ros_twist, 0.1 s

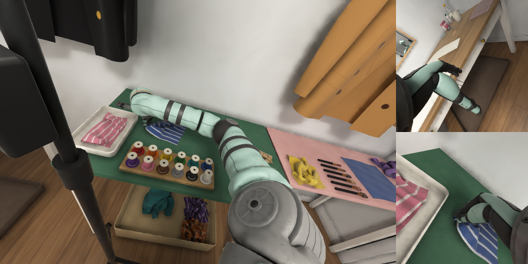R 630 -444 32, 11 6 -99, 40 -92 -1, 0, tips 9 38 105, 18 45 106, 3 51 105. L 667 220 168, 0 0 -100, -99 -16 0, 81, tips 13 10 103, 18 -89 104, 3 -89 105. Base. Head -55 30. Camera 213 -75 499, 31 -71 -63, -78 -57 26

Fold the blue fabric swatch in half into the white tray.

right_twist: {linear: {x: 0.016, y: 0.012, z: -0.037}, angular: {x: -0.04, y: 0.08, z: -0.01}}
right_gripper: {position: 0.000}
right_thumb: {thumb_x: 0.000, thumb_y: 0.000, thumb_z: 0.000}
right_index: {index_x: 0.000, index_y: 0.000, index_z: 0.000}
right_middle: {middle_x: 0.000, middle_y: 0.000, middle_z: 0.000}
left_twist: {linear: {x: 0.000, y: 0.000, z: 0.000}, angular: {x: 0.00, y: 0.00, z: 0.00}}
left_gripper: {position: 0.081}
left_thumb: {thumb_x: 0.000, thumb_y: 0.000, thumb_z: 0.000}
left_index: {index_x: 0.000, index_y: 0.000, index_z: 0.000}
left_middle: {middle_x: 0.000, middle_y: 0.000, middle_z: 0.000}
cmd_vel: {linear: {x: 0.000, y: 0.000}, angular: {z: 0.00}}
head: {pan: 0.00, tilt: 0.00}
